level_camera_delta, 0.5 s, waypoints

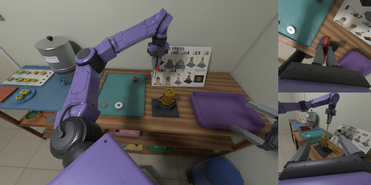R 353 319 180, -69 7 72, 66 -35 66, 94. L 93 339 516, 0 100 1, 95 0 30, 15. Base. Camera 612, 0 74 67, 100 0 0

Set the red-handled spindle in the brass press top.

R500500500 L564465413500387499495 B500500500
